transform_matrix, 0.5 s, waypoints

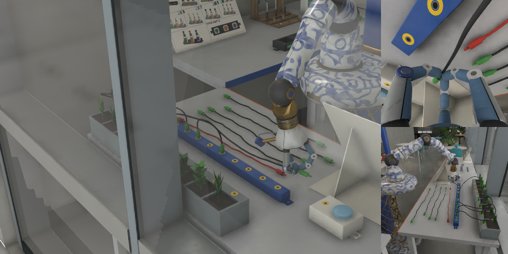R 540 282 47, -11 18 -98, -94 -34 4, 3, tips 0 -15 132, 2 2 132, -10 6 131. Base. Camera 1644 1354 1013, -50 -73 -47, -81 59 -5
matrix: 0.329 -0.938 -0.110 0.540 -0.921 -0.344 0.183 0.282 -0.209 0.041 -0.977 0.047; gripper: 0.003; thumb: 0.000 -0.015 0.132; index: 0.002 0.002 0.132; middle: -0.010 0.006 0.131
base: 0.000 0.000 0.000

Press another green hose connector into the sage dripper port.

matrix: 0.652 -0.756 -0.054 0.531 -0.734 -0.647 0.206 0.162 -0.191 -0.095 -0.977 0.149; gripper: 0.000; thumb: 0.000 -0.012 0.130; index: -0.002 -0.001 0.129; middle: -0.007 0.004 0.129
